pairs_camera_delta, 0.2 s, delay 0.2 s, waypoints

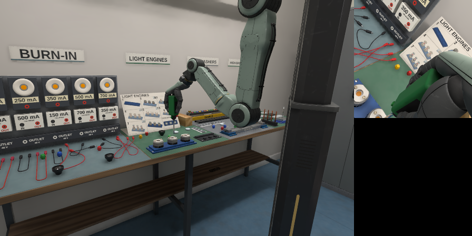R -17 -47 1092, 0 97 25, -79 -16 60, 36, tips 25 29 149, 31 84 150, 8 83 149, -14 52 68. Base. Camera 1233, 2 -97 -24

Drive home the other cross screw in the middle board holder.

position x=-22 y=-1 z=-13 rotation rx=-0.8 ry=+17.9 rz=+4.6 grip=-15 thumb thumb_x=-2 thumb_y=+26 thumb_z=-8 index index_x=-1 index_y=-14 index_z=-3 middle middle_x=+0 middle_y=-12 middle_z=-4 ring ring_x=+0 ring_y=-1 ring_z=+0 | base forward=+0 left=+0 turn_left=-0.1
